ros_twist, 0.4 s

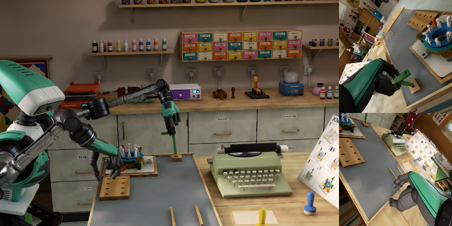R 417 -428 203, -1 0 -100, 90 43 -1, 30, tips 15 24 124, 24 69 125, 6 69 125, -10 40 66, -22 39 60. L 674 210 155, 23 0 -97, 1 100 0, 12, tips 15 -33 124, 24 -60 126, 5 -60 125, -9 -41 57, -21 -40 52. Base. Camera 527 -1713 701, 7 97 -23, 100 -8 -2

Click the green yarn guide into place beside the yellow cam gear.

right_twist: {linear: {x: 0.000, y: 0.000, z: 0.000}, angular: {x: 0.00, y: 0.00, z: 0.00}}
right_gripper: {position: 0.029}
right_thumb: {thumb_x: 0.000, thumb_y: 0.000, thumb_z: 0.000}
right_index: {index_x: 0.000, index_y: 0.000, index_z: 0.000}
right_middle: {middle_x: 0.000, middle_y: 0.000, middle_z: 0.000}
right_ring: {ring_x: 0.000, ring_y: 0.000, ring_z: 0.000}
right_little: {little_x: 0.000, little_y: 0.000, little_z: 0.000}
left_twist: {linear: {x: -0.185, y: -0.115, z: 0.044}, angular: {x: 0.01, y: 0.10, z: 0.00}}
left_gripper: {position: 0.000}
left_thumb: {thumb_x: 0.000, thumb_y: 0.000, thumb_z: 0.000}
left_index: {index_x: 0.000, index_y: 0.000, index_z: 0.000}
left_middle: {middle_x: 0.000, middle_y: 0.000, middle_z: 0.000}
left_ring: {ring_x: -0.002, ring_y: -0.002, ring_z: -0.001}
left_little: {little_x: -0.001, little_y: -0.002, little_z: -0.003}
cmd_vel: {linear: {x: 0.000, y: 0.000}, angular: {z: 0.000}}
